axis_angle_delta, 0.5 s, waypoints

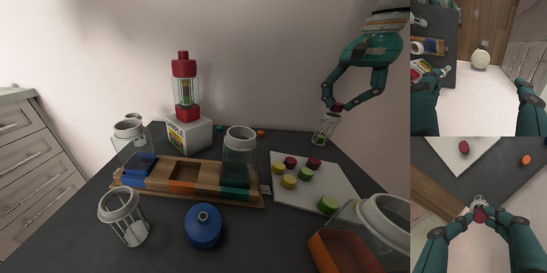R 569 -330 134, 0 -1 -100, 76 65 -1, 18, tips 0 -17 146, 12 18 147, -12 18 147. L 439 421 317, 1 0 -100, -1 100 0, 126, tips 0 75 145, 12 -74 147, -12 -74 147. Base. Head 4 33. Camera 197 6 255, 84 5 -55, 6 -100 0

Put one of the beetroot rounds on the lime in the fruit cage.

right position: 0.0 -0.2 -1.4; rotation: 0.99 0.14 -0.03 0.4; gripper: 0.4; thumb: 0.0 0.5 -0.2; index: 0.0 -0.5 -0.1; middle: 0.0 -0.5 -0.1
left position: 0.1 -0.1 -0.1
base: -0.1 0.0 0.0
